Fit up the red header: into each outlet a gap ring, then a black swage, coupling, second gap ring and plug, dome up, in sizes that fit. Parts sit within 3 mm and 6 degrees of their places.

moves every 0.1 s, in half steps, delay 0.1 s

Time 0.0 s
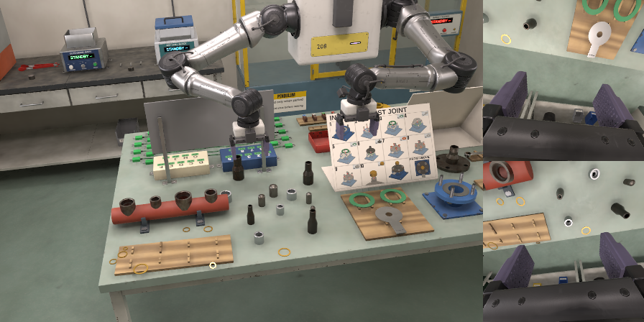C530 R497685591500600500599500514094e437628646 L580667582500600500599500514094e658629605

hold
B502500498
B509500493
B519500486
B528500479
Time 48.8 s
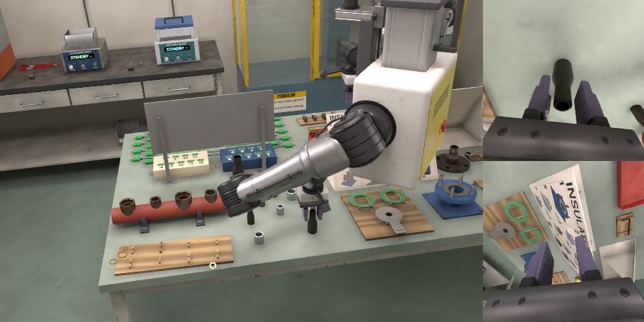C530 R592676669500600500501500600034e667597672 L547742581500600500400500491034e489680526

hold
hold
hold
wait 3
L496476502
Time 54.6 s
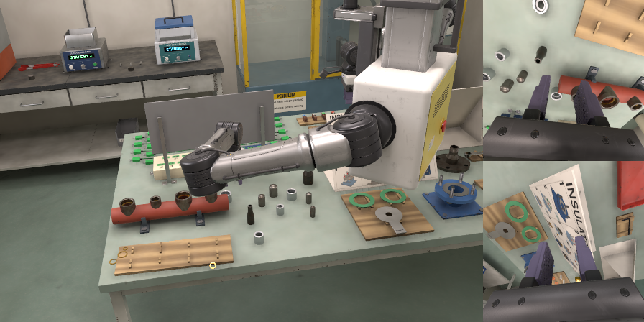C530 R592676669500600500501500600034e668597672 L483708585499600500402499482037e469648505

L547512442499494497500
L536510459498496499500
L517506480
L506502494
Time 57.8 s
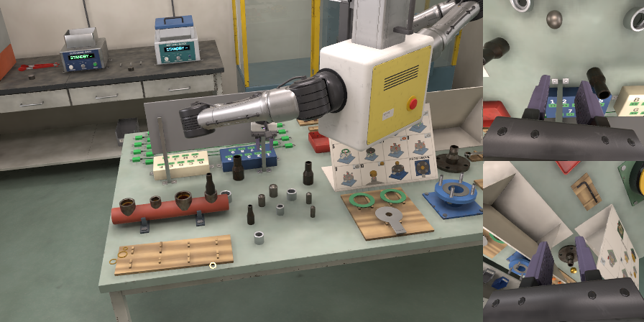C530 R629676713500600500535500594034e701597691 L513714655500600500400500506042e458654596

L592534509500480500500
L592532509500478500500
L588532507501478498500e555542547
L586532507501480498500
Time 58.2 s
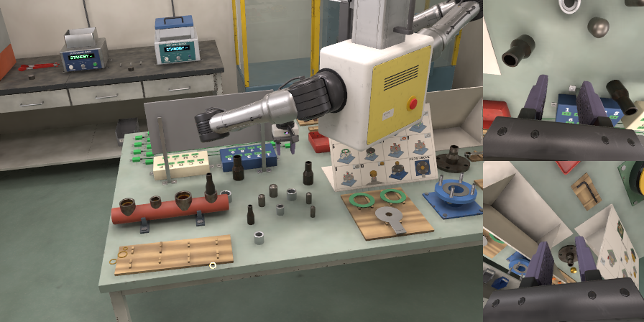C530 R629676713500600500535500594034e701597691 L533721657499600500401499489043e469665608

L578530507500482500500
L563522505500486500500
L546516503500490500500
L522508502
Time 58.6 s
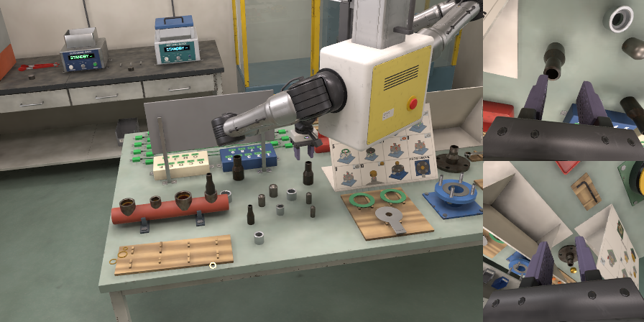C530 R630676713500600500535500594034e701597691 L550727658500600500403500476043e480673616

hold
hold
hold
L501522498
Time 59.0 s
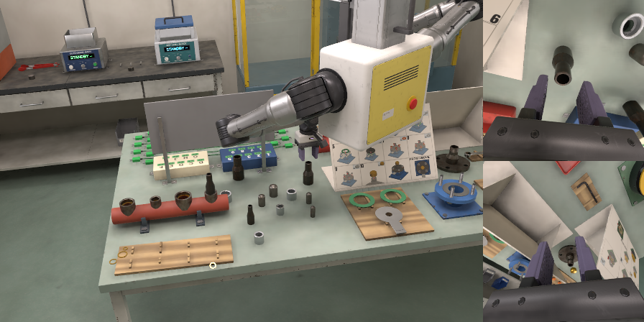C530 R629676713500600500535500594034e701597691 L553729659500600500403500474043e483675617

L501544498
L501550498
L503544499
L500534500
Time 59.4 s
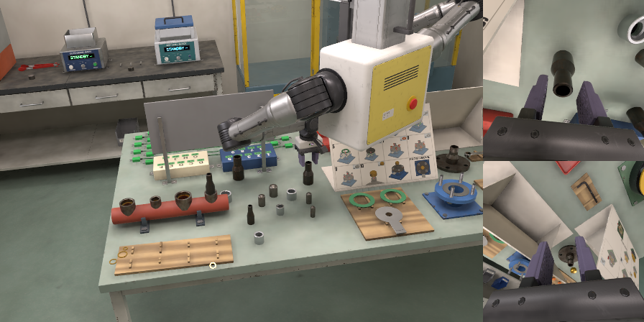C530 R629676713500600500535500594034e701597691 L553736658500600500403500474043e484678616

L500522500
L500510500
hold
L500500500
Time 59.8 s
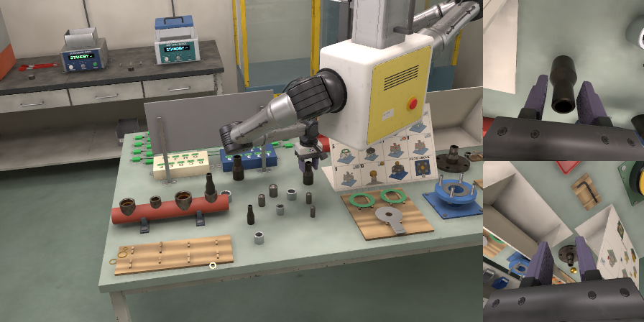C530 R629676713500600500535500594034e701597691 L553741658500600500403500474043e486681615

hold
L500500500500500500474
L500500500
hold
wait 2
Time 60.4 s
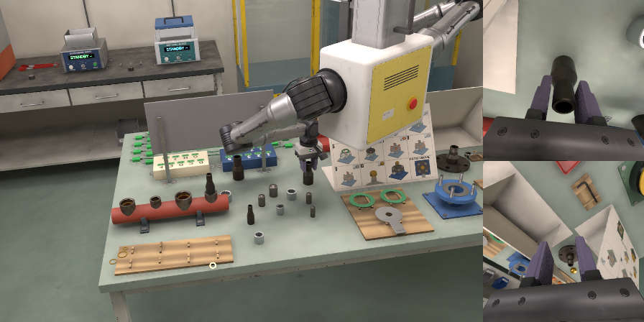C530 R629676713500600500535500594034e701597691 L553741658500600500403500474029e486681615

hold
hold
hold
L494478498e488484504
L484456495500498500500e476474501
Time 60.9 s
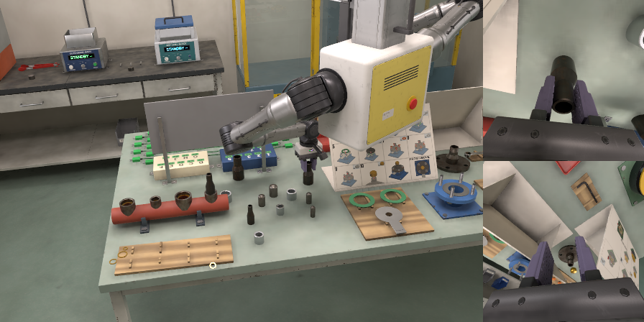C530 R629676713500600500535500594034e701597691 L553741658500600500403500474026e486681615

L454446487502496501500e452466482
L422448477500494500500
L405456470500494500500
L402466468500494500500
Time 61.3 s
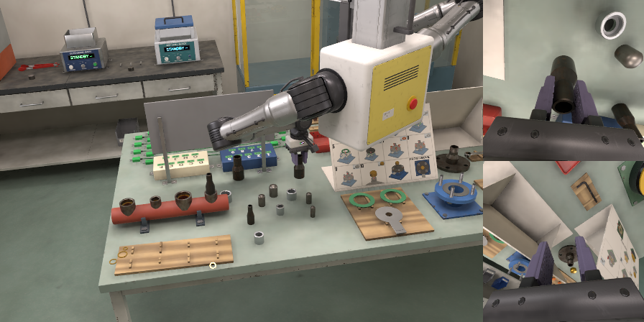C530 R629676713500600500535500594034e701597691 L541730654500600500404500471026e476674610

L404474468500494500500
L403476469500494500500e441456429
L401476470500494500500
L401476470499492502500
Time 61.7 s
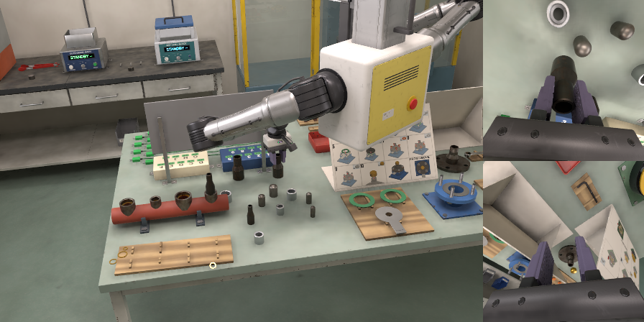C530 R629676713500600500535500594034e701597691 L520724647500600500406500466026e462666594

L402478468499492502500
L402480468500494500500
L400480467500494500500
L399478469500494500500e478458427
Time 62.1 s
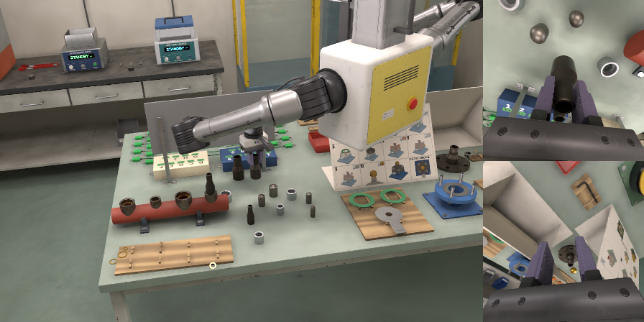C530 R629676713500600500535500594034e701597691 L498720640500600500408500462026e453657577

L401478470500494500500e482456432
L401478470500492500500
L402480468499492502500
L402480468499494502500
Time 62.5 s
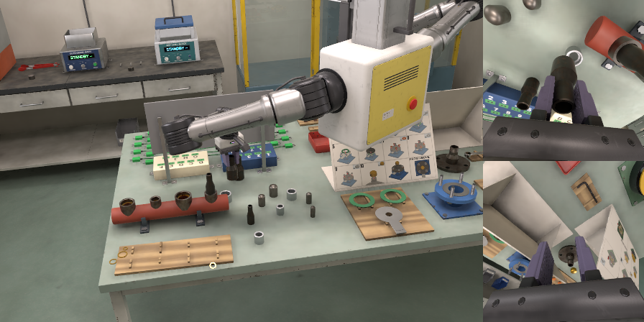C530 R629676713500600500535500594034e701597691 L476715633500600500410501457026e449648560

L402480468500494500500
L399482469500492500500
L399488469500492500500
L399492469502494501500e502480468
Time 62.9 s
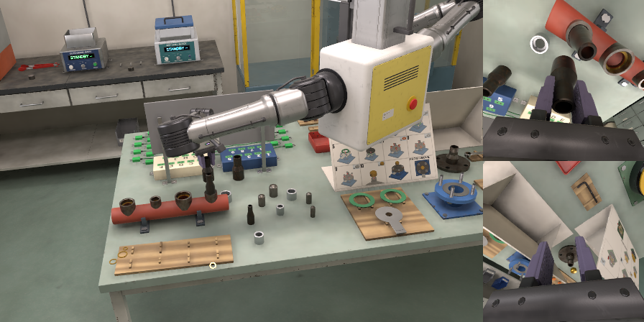C530 R629676713500600500535500594034e701597691 L454712626501600500412500452026e449643549

L400496467501494503500e502482475
L398498466499492502500
L400498467500492500500
L399498469500494500500
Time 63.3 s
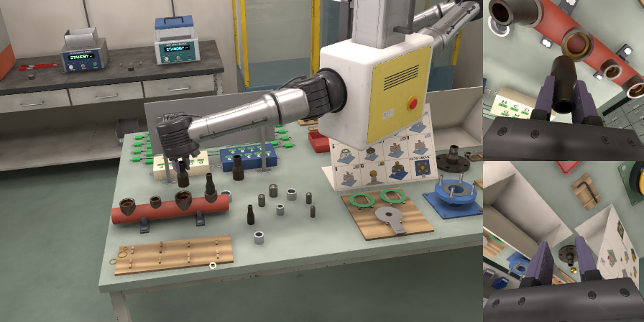C530 R629676713500600500535500594034e701597691 L432712618500600500415500448026e449640543

L399498469499494502500
L399498469499492502500
L399498469500492500500
L399498469500494500500e496502528
